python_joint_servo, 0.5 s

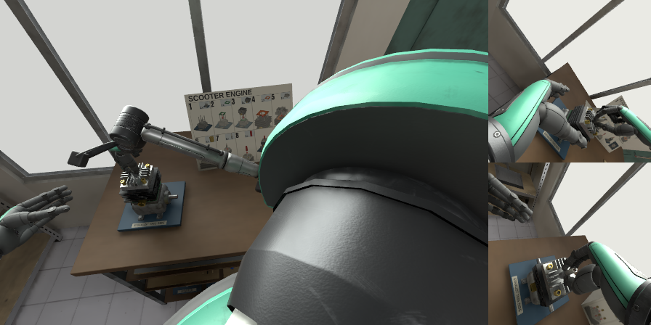R joints 25 27 -24 106 16 -84 33, 522 -182 205, 1 2 -100, 100 -7 1, 6, tips 12 37 123, 25 56 125, 6 59 126, -10 43 56, -22 42 51. L joints 33 12 -25 64 89 -53 28, 564 -22 216, -23 -97 -11, -92 18 35, 96, tips 15 12 123, 21 -106 124, 4 -106 125, -13 -107 122, -28 -104 102. Torso joints 445. Base. Head -54 48. Camera 47 -63 643, 39 -55 -74, -81 -58 0
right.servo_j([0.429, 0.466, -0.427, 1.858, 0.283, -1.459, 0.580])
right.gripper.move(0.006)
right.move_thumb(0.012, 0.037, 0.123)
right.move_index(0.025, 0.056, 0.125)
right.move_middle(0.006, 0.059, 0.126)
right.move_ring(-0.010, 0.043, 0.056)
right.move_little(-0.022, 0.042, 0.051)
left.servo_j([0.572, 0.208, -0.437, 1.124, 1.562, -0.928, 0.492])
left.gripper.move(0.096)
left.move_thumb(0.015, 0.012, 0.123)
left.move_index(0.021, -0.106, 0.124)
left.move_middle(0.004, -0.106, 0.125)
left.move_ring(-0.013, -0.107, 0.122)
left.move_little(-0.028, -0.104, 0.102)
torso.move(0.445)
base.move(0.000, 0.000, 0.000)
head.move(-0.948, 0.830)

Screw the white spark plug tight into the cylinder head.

right.servo_j([0.444, 0.396, -0.450, 1.840, 0.107, -1.576, 0.778])
right.gripper.move(0.000)
right.move_thumb(0.023, 0.058, 0.114)
right.move_index(0.022, 0.046, 0.121)
right.move_middle(0.005, 0.045, 0.119)
right.move_little(-0.021, 0.042, 0.051)
left.servo_j([0.573, 0.207, -0.439, 1.124, 1.559, -0.927, 0.494])
